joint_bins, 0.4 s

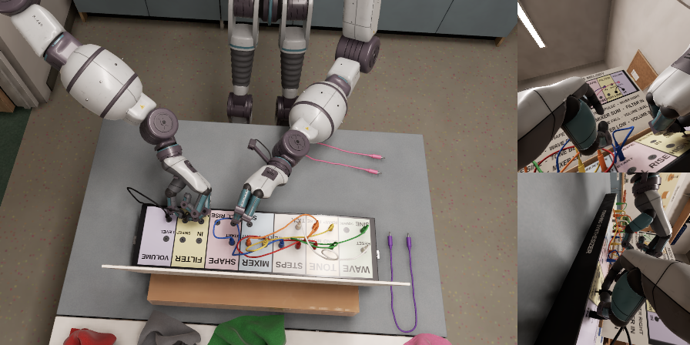R joints 82 55 -113 110 -27 -32 44, 683 -194 81, 80 -19 -57, 27 96 5, 0, tips 24 43 133, 28 68 136, 9 56 79. L joints 17 10 -27 100 -62 -5 79, 707 -54 150, 78 -42 -46, -45 12 -88, 7, tips 24 -39 133, 26 -78 135, 9 -54 93. Torso joints 553. Base. Camera 1063 -10 1194, -43 0 -90, -5 100 3

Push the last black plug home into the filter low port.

126 128 129 127 126 129 129 1 128 130 127 128 126 127 128 128 128 128 128 128 128 128 128 128 15 128 128 128 128 128 128 128 128 128 128 128 128 128
